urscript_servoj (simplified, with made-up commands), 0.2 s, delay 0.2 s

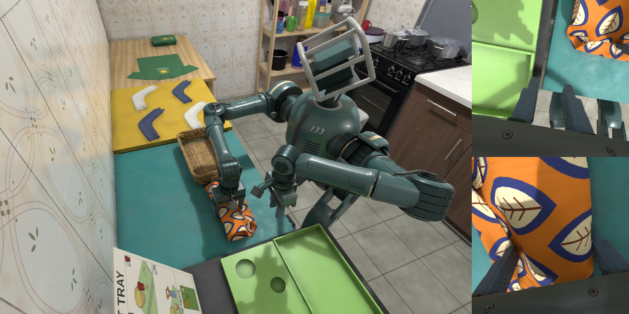R joints 90 9 -93 85 -90 87 -6, 455 26 17, 1 -1 -100, 99 -15 1, 86. L joints 135 47 -118 116 -61 84 -132, 379 191 163, 0 0 -100, -21 -98 0, 30. Torso joints 246. Base. Camera 741 532 810, -39 -63 -67, -86 51 2
right: servoj([1.5762, 0.1584, -1.6284, 1.4794, -1.5709, 1.5176, -0.0974])
right: rq_move(57)
left: servoj([2.3496, 0.8162, -2.0566, 2.0254, -1.0567, 1.4677, -2.3034])
left: rq_move(186)
set_torso([0.246])
set_base([0.000, 0.000, 0.0000])

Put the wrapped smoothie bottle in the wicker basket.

right: servoj([1.5829, 0.1563, -1.6194, 1.4666, -1.5560, 1.5286, -0.1089])
right: rq_move(168)
set_base([0.000, 0.000, -0.0003])
